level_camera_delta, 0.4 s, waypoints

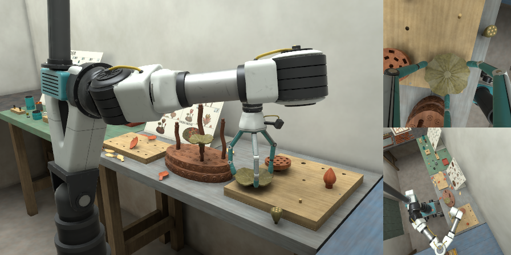R 173 479 977, 2 100 -7, -89 -1 -45, 117, tips 0 -65 199, 56 32 199, -56 32 200. Base. Camera 543, -1 31 95, 100 4 0

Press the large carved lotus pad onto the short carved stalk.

R500497500500500500484t500518500i476486499m524486499
